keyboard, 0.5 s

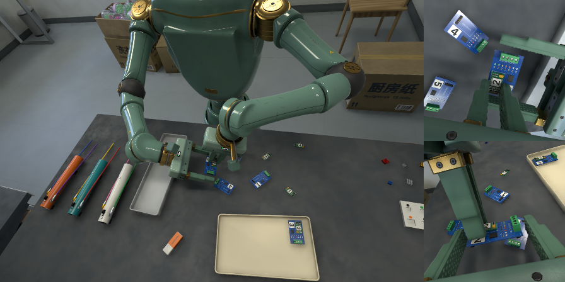R -101 594 332, 87 48 -10, -11 1 -99, 77. L -88 578 348, -41 91 5, -91 -41 9, 15. Camera 664, -14 80 58, 99 17 0

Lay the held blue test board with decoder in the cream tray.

R> z5 L> d10 r13 s6 x14
